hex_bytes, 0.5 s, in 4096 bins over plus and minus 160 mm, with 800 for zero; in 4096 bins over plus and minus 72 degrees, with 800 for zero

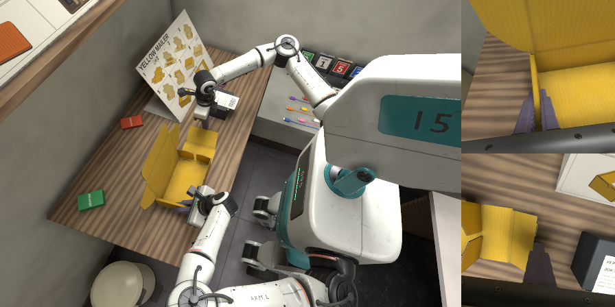R -36 810 557, 0 100 1, 25 -1 97, 0. L -121 843 210, -63 76 15, 24 1 97, 9. Base. Camera 874, 8 88 47, 100 -9 0

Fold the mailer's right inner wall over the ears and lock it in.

80361D675800800800FFF800800800800800800F12800800800
